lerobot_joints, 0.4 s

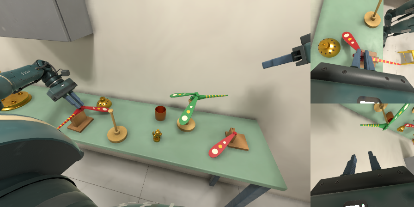R joints 71 8 -17 70 -122 93 153, 639 -69 1123, 39 67 -63, -86 51 1, 36. L joints 49 83 -61 46 -51 97 -118, 343 600 883, 12 -62 -78, -98 -19 0, 11. Torso joints 358. Base. Head 30 40. Camera 102 41 1296, 67 39 -64, 50 -86 0
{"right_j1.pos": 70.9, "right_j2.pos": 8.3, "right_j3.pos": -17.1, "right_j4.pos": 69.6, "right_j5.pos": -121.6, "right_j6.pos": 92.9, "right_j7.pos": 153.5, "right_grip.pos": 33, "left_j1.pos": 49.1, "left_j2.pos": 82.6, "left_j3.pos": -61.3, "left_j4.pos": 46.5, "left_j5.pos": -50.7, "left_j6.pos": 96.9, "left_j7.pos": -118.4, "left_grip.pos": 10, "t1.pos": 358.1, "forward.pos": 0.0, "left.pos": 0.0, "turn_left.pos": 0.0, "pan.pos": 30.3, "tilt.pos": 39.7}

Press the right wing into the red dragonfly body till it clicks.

{"right_j1.pos": 71.3, "right_j2.pos": 8.0, "right_j3.pos": -17.3, "right_j4.pos": 68.9, "right_j5.pos": -121.8, "right_j6.pos": 92.7, "right_j7.pos": 153.4, "right_grip.pos": 33, "left_j1.pos": 48.4, "left_j2.pos": 81.1, "left_j3.pos": -61.9, "left_j4.pos": 44.8, "left_j5.pos": -51.7, "left_j6.pos": 96.2, "left_j7.pos": -119.7, "left_grip.pos": 0, "t1.pos": 357.0, "forward.pos": -0.1, "left.pos": -0.1, "turn_left.pos": 0.0, "pan.pos": 30.3, "tilt.pos": 39.7}
